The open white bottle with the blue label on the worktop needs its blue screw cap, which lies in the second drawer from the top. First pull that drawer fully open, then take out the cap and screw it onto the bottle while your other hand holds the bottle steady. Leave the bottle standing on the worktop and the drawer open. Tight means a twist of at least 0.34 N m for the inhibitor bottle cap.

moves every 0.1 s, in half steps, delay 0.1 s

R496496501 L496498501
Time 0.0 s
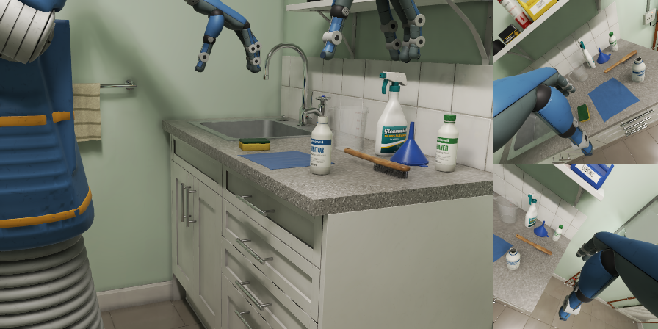C512 R562499544500600500592500539153t526483696i537667699m507668700r478668694e434393542 L484512671500600500408500461154t527517696i537333698m507332700r478331694e362401705

hold
Li502500500m501500500r500517502
Li503500500m502500500r500566490
Li504500500m503500500r502593454
L498496498m503500500r504577417
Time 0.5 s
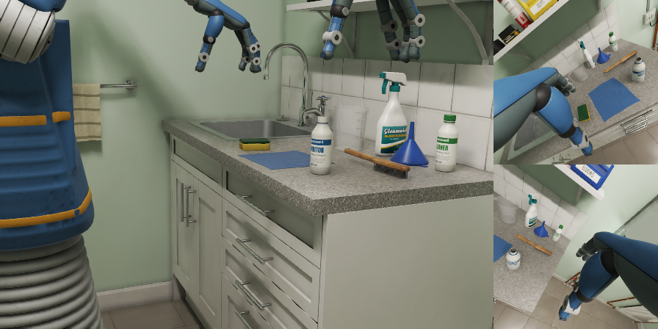C512 R562499544500600500592500539153t526483696i537667699m507668700r478668694e434393542 L484512671500600500408500461154t527517696i540333699m509332700r478401680e362401705

Lr504534428
hold
Lr500500489
hold
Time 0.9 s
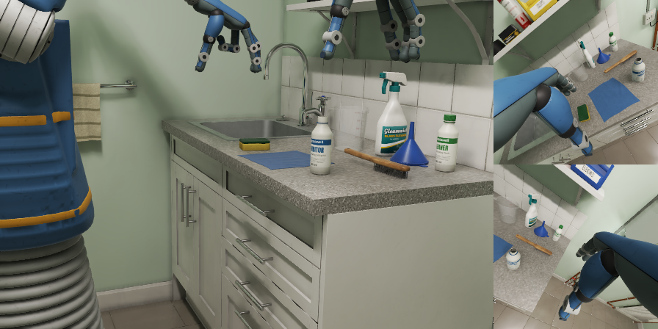C512 R562499544500600500592500539153t526483696i537667699m507668700r478668694e434393542 L484512671500600500408500461154t527518696i541333699m511332700r482435608e362401705

hold
Ri501500500m501500500r500484502
Ri503500500m502500500r500434490
Ri504500500m503500500r502407454
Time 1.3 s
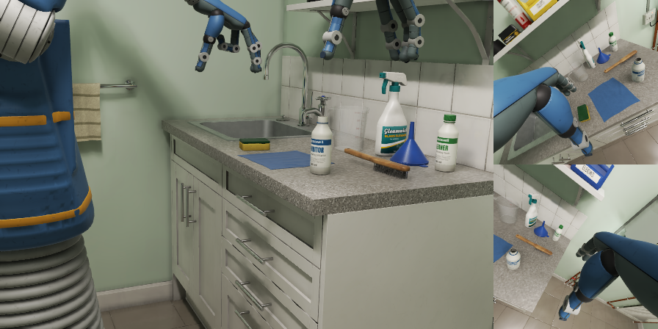C512 R562499544500600500592500539153t526483696i538667699m508668700r478641695e434393542 L484512671500600500408500461154t527518696i541333699m511332700r482435606e362401705

Rm503500500r504422417
Rr504466428
hold
Rr500500489
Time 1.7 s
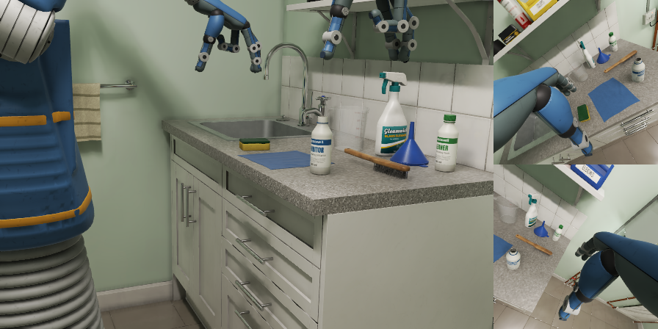C512 R562499544500600500592500539153t526482696i541667699m511668700r482565609e434393542 L484512671500600500408500461154t527518696i541333699m511332700r482435606e362401705

Rt500501500i501498501m500499500 Lt500499500i500502501m500501500
R490500500500498500500t500509502i501487501m500491500 L496502499498502500500t500491502i500513501m500509500
R480504501500492500500t500514502i500485501m500488500 L493508495496506499500t500486502i500515501m500512500
R460510504500484500500t500514502i500489500m500488500 L490524487492512499500t500486502i500511500m500512500
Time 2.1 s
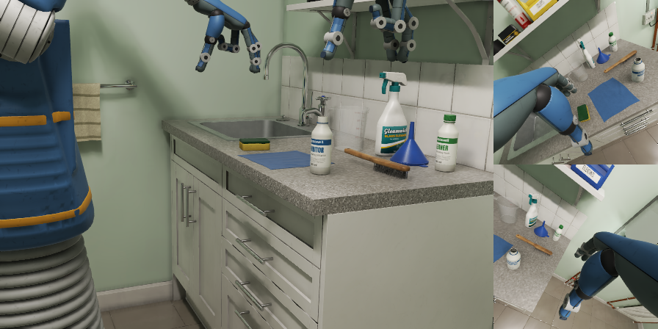C512 R561500544500600500592500540141t526490698i542654700m511660700r481564606e433392542 L484513671500600499408499462142t527510698i541346700m511340699r482435606e362401706

R438516506500476500500t500508500i500490499m500488500 L484542478488520498500t500492500i501510499m500512500
R420520506500470500500i500489500m500488500 L479562471481528497500i500511500m500512500
R408524508502466500500i500489500m500488500e480476436 L476574463477534495500i500511500m500512500e509572582
R405526511502464500500t500504498i500487500m500488500 L476580461475538496500t500496498i500513500m500512500e510586590
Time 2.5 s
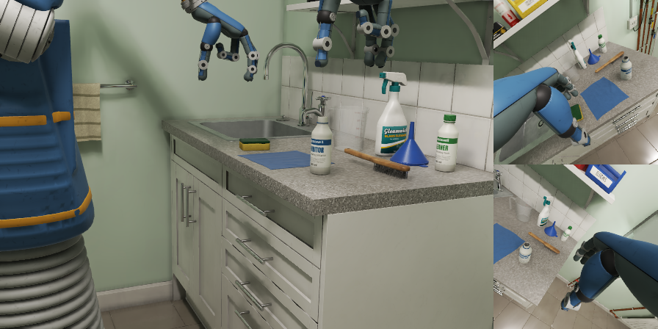C512 R551503545501600499585500553118t527499698i542641700m511644700r481564606e428388533 L482521666500600492403498474118t527501698i541359700m511356699r482435606e361407714

R405528511502462502500t500511500i500488500m500488500 L475586459473538496500t500489500i500512500m500512500e514594589
R405528511500462502500t500512500i500488500m500488500 L477588459473538496500t500488500i500512500m500512500e517600586
R406528509501462504500t500512500i500488500m500488500 L477588457473538494500t500488500i500512500m500512500
R407530511501462504500t500511500i500488500m500488500 L475588457472538492500t500489500i500512500m500512500
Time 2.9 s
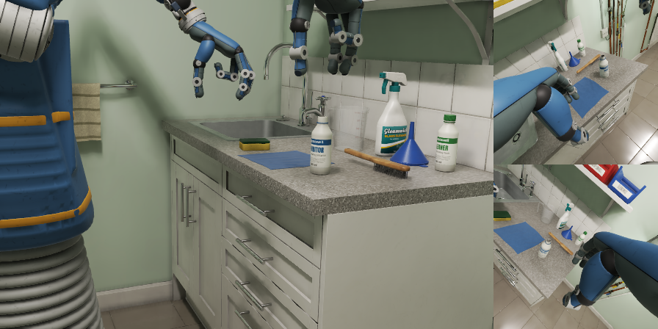C512 R536508547502600499572499569090t527511698i542625700m511629700r481564606e423384522 L478535659498598479400497496090t527489698i542375700m511371700r482435606e363421727

R408532510500462502500t500511500i500488500m500488500 L473590458472538490500t500489500i500512500m500512500
R411536512500462502500t500511500i500490500m500488500 L471594460472536488500t500489500i500512500m500512500e516632576
R417540513500462502500t500511500i500495500m500495500 L471598460473536484500t500489500i500512500m500512500e512646575
R424542516500464502500t500511500i500497500m500495500 L470600464475532480500t500489500i500512500m500512500
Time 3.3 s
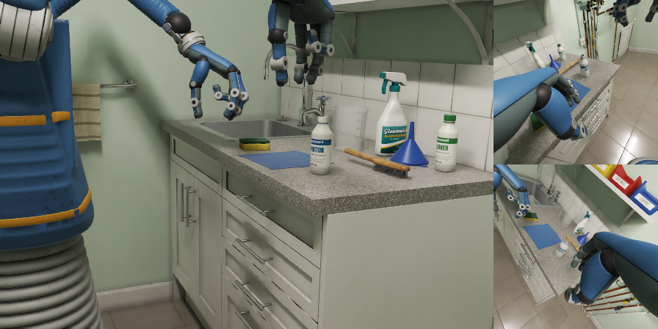C512 R522514549502600499556499583062t527525698i542612700m511615700r481564606e421382511 L474550651497594466402503518060t527475698i542391700m511387700r482435606e365439738

R430546517500464502500t500511500m500496500 L469600468476528473500t500489500i500505500m500512500
R438544518502468500500t500499500m500499500 L470592474477522471500t500489500i500505500m500505500e487642557
R450540514502472500500t500506499i500495499m500495499r500500498 L473578482482516473500t500488500m500504500e488620542
R460534514502476500500t500503500i500499500m501499500r500501500 L476564488484510476500t500488500e483604533
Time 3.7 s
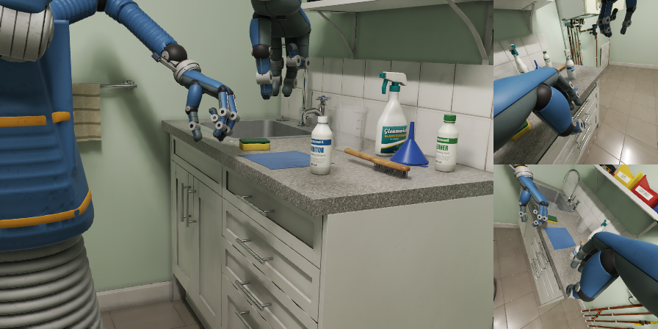C512 R512521552503600500540499592053t527532698i542610700m511612699r481564606e422384502 L471565646504589455407520531037t527461698i542399700m511397700r482435606e364460747

R465530511500478500500t500505500i500501500r500500501 L480556489488506478500t500498499i500502499m500503499e495576519
R466534513500478498500t500501500i500501500m501500500r500500501e539516488 L478556489488506476500t501488497i499507498m500507497r500500497e491582520
R464542518500476498500t500511498i499495499m499495498r500500497e544520483 L474560488487504472500t500498500i500501500m500501500r500500501e493584517
R463552520499474496500t500502500i500501500m500501500r501500500e553526478 L470564488487504468500t500488498i500504499m500504499r500500498
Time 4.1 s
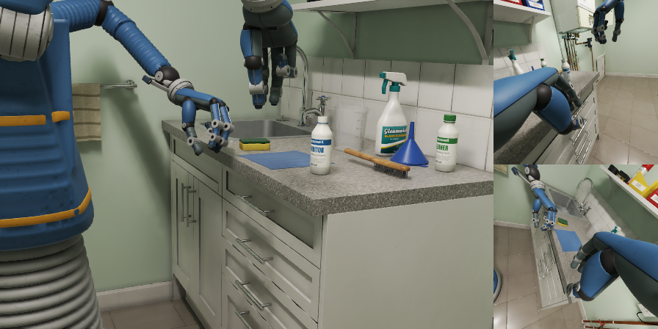C512 R507527554504600500528499596044t527539697i541609699m511609699r481565606e426385498 L469574645514585450412534533021t528450696i541404699m511403698r482435605e362471750

R462560526501468496500t500505500i500499500m500499500r500500499e564534472 L466568491486500464500t501482495i499507497m500507497r500500495
R462568528501466494500t499497501i501504501m500503501r500500502 L469572495488498459500t499500500i500498500m500499500r500500501
R464576530501464494500 L469574497487494455500t499508503i501493502m500494502
R467580534501464494500i500502500 L471574496489492455500
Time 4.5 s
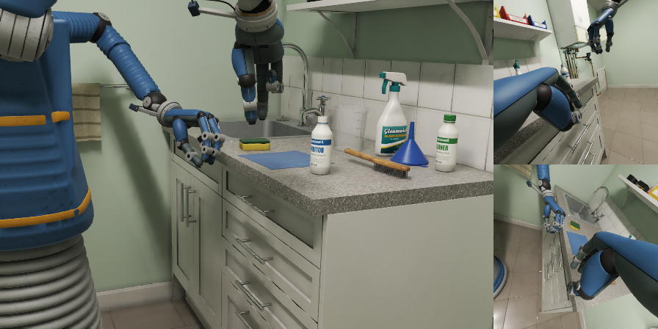C512 R501538559507600500510499599044t526540698i542610700m511610699r482565606e435390493 L465584644532577444422555530018t527446696i541402699m511402698r482436605e358487752

R473582535503464491500 L471576496489490455500
R477584536503464491500t500499500e597564483 L475578494489486457500
R480584538503466491500 L478582491492480461500t500501500
R482586537503466491500 L485582484492474465500
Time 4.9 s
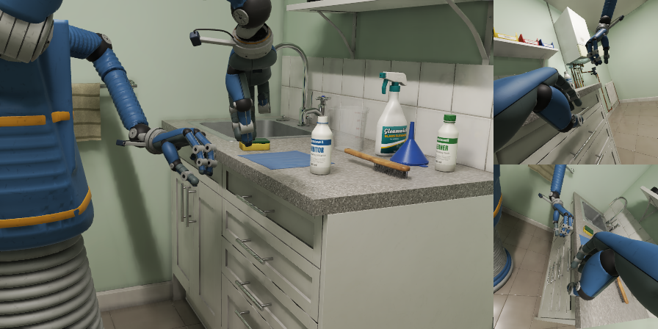C512 R498552565511599501490500599045t526539698i542611699m511610699r482565607e449399490 L462596643553563443436574521026t526451698i542399700m511399699r482435607e359506751

R482586537503466491500 L495578479495466470500e520638460
R483586537503466491500 L502572473497462478500e519638453
R483586535503466491500 L512562470498456488500
R483586535503468491500 L517554467500454498500
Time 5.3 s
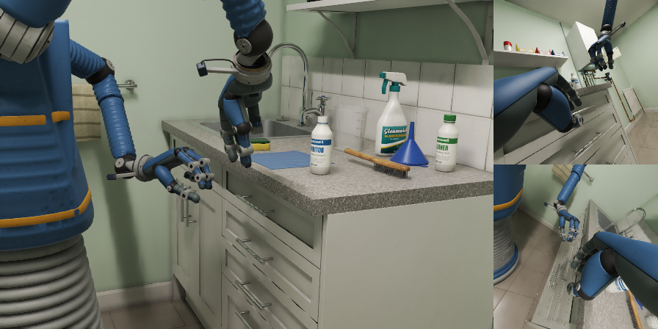C512 R495566572515599503471501596046t526539698i542611699m511610699r482565607e463410492 L463607641572552454445583508026t526451698i542399700m511399699r482435607e361527745

R485582535503468491500 L525542468501452506500
R487574532505472491500e568574520 L529536465502454512500
R488554524503478493500e551558516 L533532465502454514500
R492536515503486495500e534542511 L533532465502456514500
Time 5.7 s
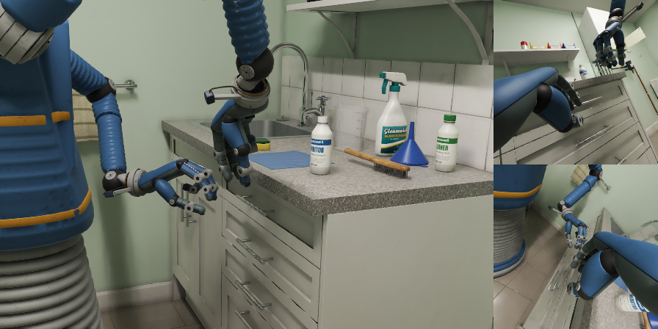C512 R494579577518598507456502590046t526539698i542611699m511610699r482565607e473420495 L469614637579555473441581493026t526451698i542399700m511399699r482435607e365542736

L537536466502456514500
L540542470502458514500
L543550477500462512500
L544556485502470510500e535566424
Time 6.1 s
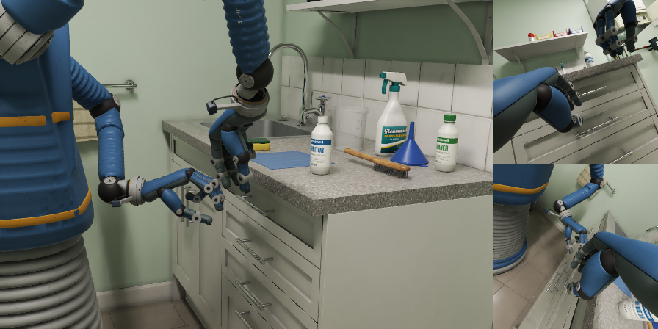C512 R493581578519598508453502588046t526539698i542611699m511610699r482565607e475423495 L475622634578562492438576479026t526451698i542399700m511399699r482435607e372556724

L542560496501480506500
L539560504
L532552509
L526540508
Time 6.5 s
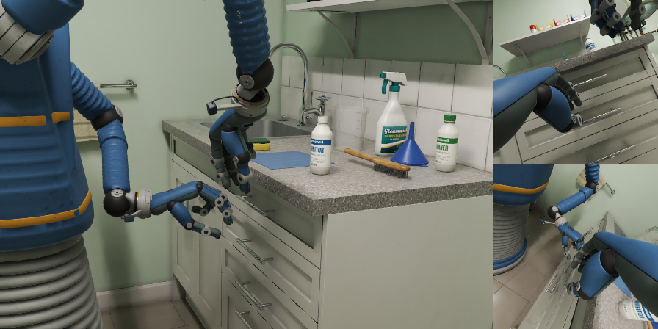C512 R493581578519598508453502588046t526539698i542611699m511610699r482565607e475423494 L481632635577563500439575474026t526451698i542399700m511399699r482435607e375562716

L515524506
R496498501
hold
hold
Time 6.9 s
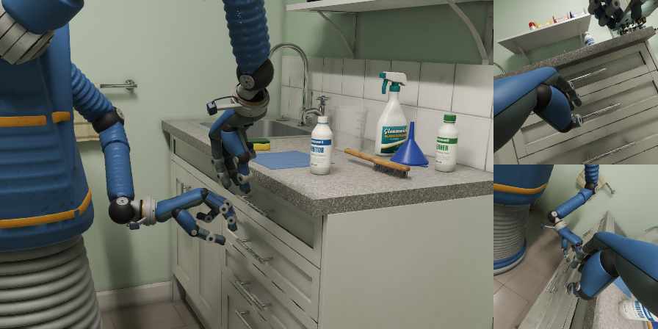C512 R493581578519598508453502588046t526539698i542611699m511610699r482565607e475423494 L483636635577563499439575474026t526451698i542399700m511399699r482435607e376563714

hold
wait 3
R496494501 L498494500
hold
hold
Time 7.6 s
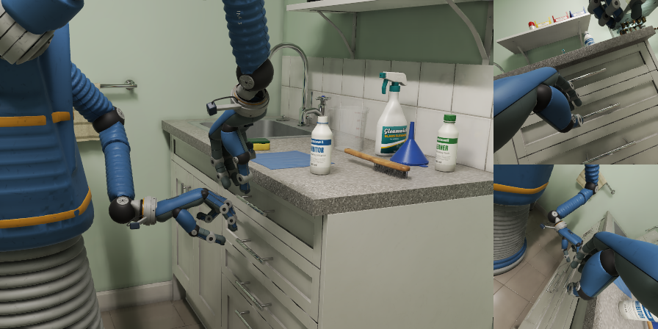C512 R493581578519598508453502588046t526539698i542611699m511610699r482565607e475423494 L483635635577564499438574474026t526451698i542399700m511399699r482435607e376563715

R496494501
hold
hold
L498498500
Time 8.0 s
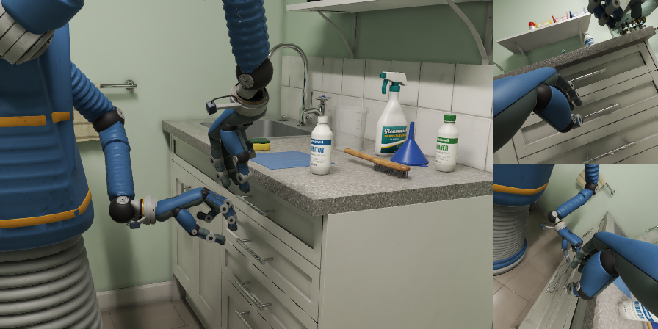C512 R493581578519598508453502588046t526539698i542611699m511610699r482565607e474423494 L483635635577564499438574474026t526451698i542399700m511399699r482435607e376563715

L510506500
L522516501
L540528500
L549534501e521514468
L546532499
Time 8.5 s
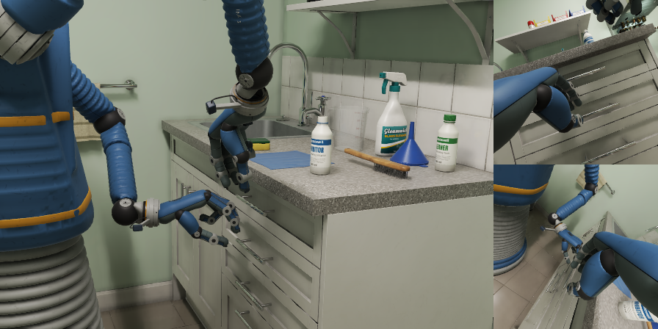C512 R493581578519598508453502588046t526539698i542611699m511610699r482565607e474423494 L487639635577564499439574474026t526451698i542399700m511399699r482435607e379564711

L538528500
L531524501
L527524502t500496500i500504500m500503500
L521522503t500495500i500505500m500504500
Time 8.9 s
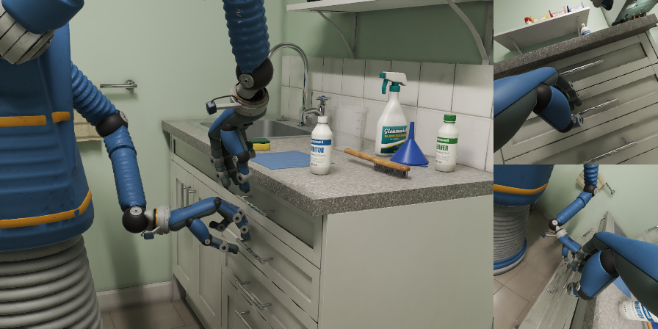C512 R493581578519598508453502588046t526539698i542611699m511610699r482565607e474423494 L494644635577563499439575474026t526451698i542399700m511399699r482435607e381566707

L514520502t500495500i500505500m500504500
L509518503t500496500i500505500m500504500
L505516503t500496500i500505500m500504500
L503510504t500496500i500501500m500504500
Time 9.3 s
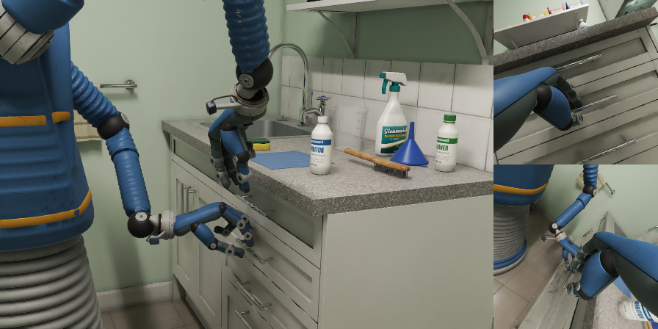C512 R493581578519598508453502588046t526539698i542611699m511610699r482565607e474423494 L497647636577563499439575474014t527445698i542405700m511405699r482435607e382567705

Lt500496500m500504500
L498502500t500496500i499500499m500504500
Lt500496500m500504500
Lt500496500m500504501
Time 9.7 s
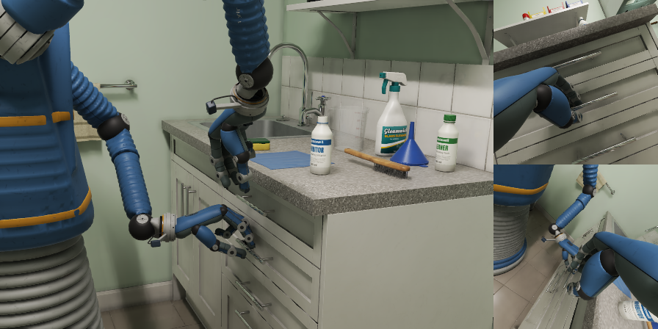C512 R493581578519598508453502588046t526539698i542611699m511610699r482565607e474423494 L498649636577564499439574474007t527440698i542404700m511410699r482435607e383567705

Lt499496500m500504501
Lt499498500m500501500
Lt500493497i499505498m500503497r500500498
Lt502482493i498511497m499508495r500500495
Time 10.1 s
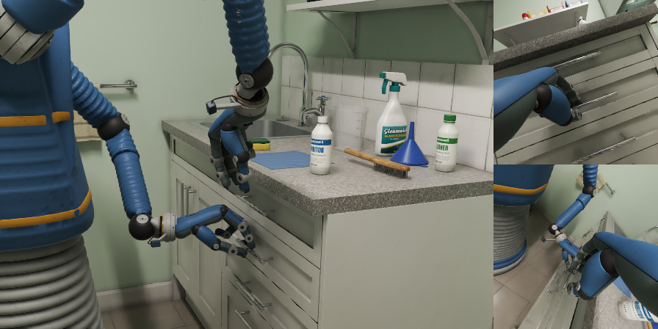C512 R493581578519598508453502588046t526539698i542611699m511610699r482565607e474423494 L498649636577564499438574474002t526436698i542403700m511413700r482435607e383567705

Lt504472488i497517495m499513493
Lt504471488i497518494m499514493r500500495
Lt503472488m499513493r500500495
hold
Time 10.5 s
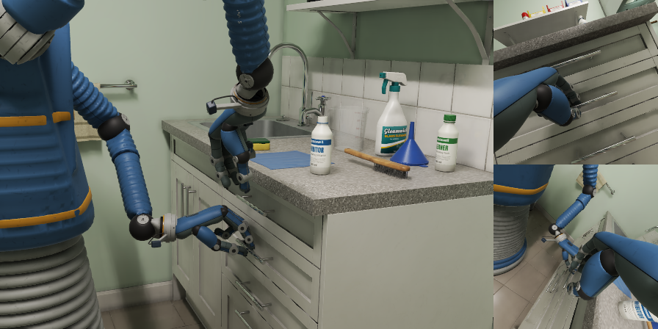C512 R493581578519598508453502588046t526539698i542611699m511610699r482565607e474423494 L498649636577564499438574474000t527430696i541406700m511416698r482435600e383567704

Li498517493r500499496
L490492498r500499496
L481492493i498517494r500499496
L472492488m499512494r500499496
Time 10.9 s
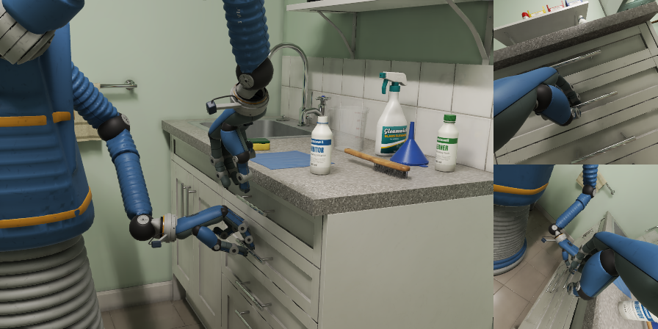C512 R493581578519598508453502588046t526539698i542611699m511610699r482565607e474423494 L498649636577564500438574473000t527430696i542406699m510417697r482434595e383567704

L463492485r500498497
L450492479t503472488e481510505
L435492474m499513493r500498498e474514504
L418490466e468518503
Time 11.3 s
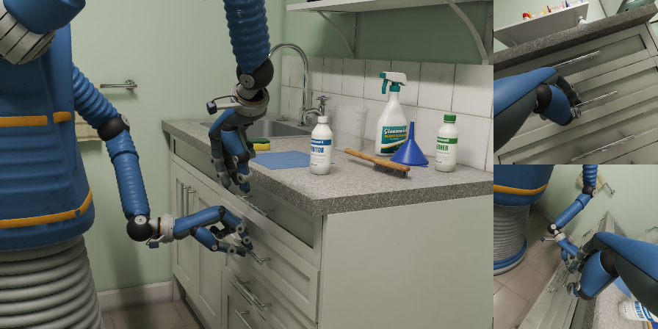C512 R493581578519598508453502588046t526539698i542611699m511610699r482565607e474423494 L494649635577564500438574473000t527429696i542405700m510416698r481432591e380569705

L407490460e466518501
R498498502 L400492459e465520499
L396492457e463522498
R498498502 L394492456e463524496
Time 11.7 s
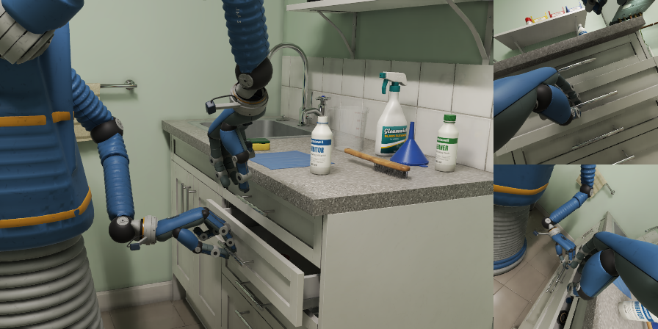C512 R493581578519598508453502588046t526539698i542611699m511610699r482565607e474423494 L480649629577564500438574473000t527430696i542406700m510417698r481431590e375572704

L392492454e463524494
L394492456e464524491
L402492459e466522491
L420492466
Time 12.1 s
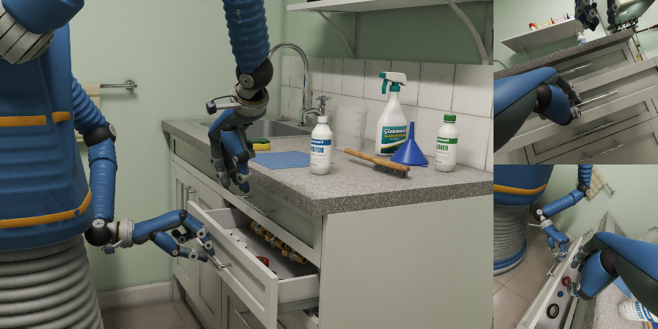C512 R493581578519598508453502588046t526539698i542611699m511610699r482565607e475423494 L464649622577564500438574474000t527430696i542406700m510417698r481431590e369576703

L441492475
L463492485
L481492493t503471487m500512494
hold
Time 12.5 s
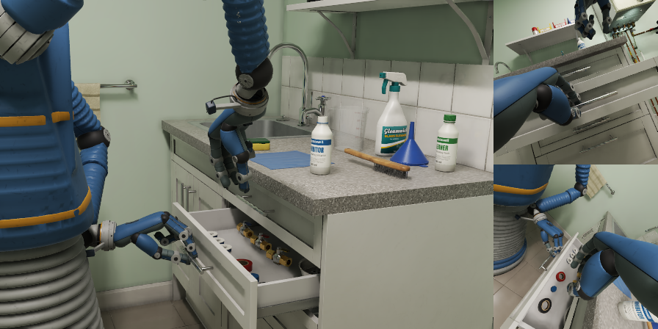C512 R493581578519598508453502588046t526539698i542611699m511610699r482565607e475423494 L455649618577564500439574473000t527430696i542407699m510418697r481431590e366578702

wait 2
Lt501485494i498508497m499506497
R498496500 Lt499500500i500501500m499500500
Lt500501500i500499500m500499500
L494492499t500502500i500497500m500497500
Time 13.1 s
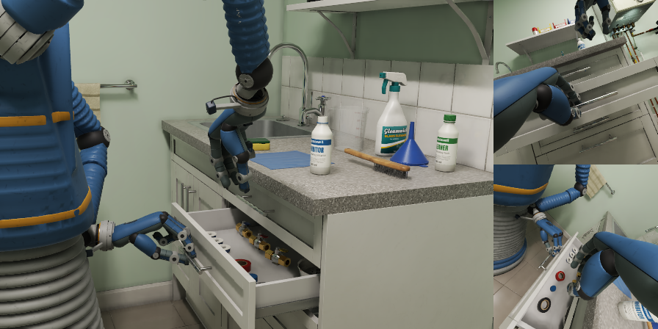C512 R493581578519598508453502588046t526539698i542611699m511610699r482565607e475423494 L455649618577564500439574474000t527432696i542406700m510417698r481431590e366578702

Lt500502499i500496499m501496499
Lt500510500i500492500m500489500r500502504
Lt500521501i500484500m500483500r500503509
Lt500521501i500489500m500479500r500504510
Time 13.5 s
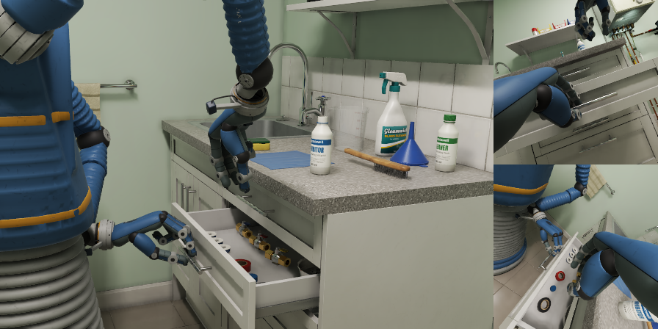C512 R493581578519598508453502588046t526539698i542611699m511610699r482565607e475423494 L455648617577564499438574474011t527440696i542399699m511408698r482433592e366578702

Lt499512501i500497500m500483501r500501509
Lt499503501i500505501m500485503r500501507
R498506502t500502500 Li500505500m500488503r500500505
R501520504t501508498i500497499m500497499r500500497 Lt500499500m501490504r500500503
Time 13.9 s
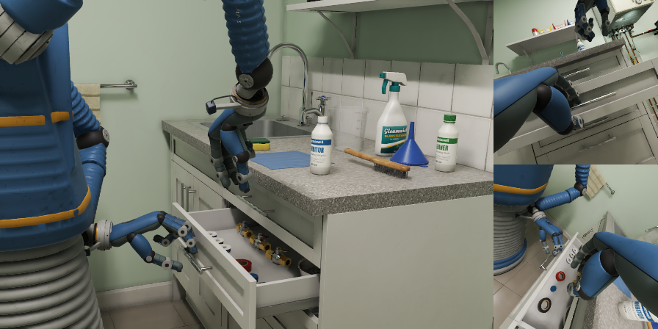C512 R493581578519598508453502588046t526539698i542611699m511610699r482565607e475423494 L454649617577564499439574474036t526456698i542393700m511395697r482435604e366578702

R505542507t500503500i500499500m500499500r500500499 L505494503
R510568511t501508499i500496500m500496499r500500497 Lr500500501
R512588514t501513497i499494499m500494498r500500495 Lm500495502
R515600516t500499500i500501500m500500501r500500502e560602511 L505492503m500496502
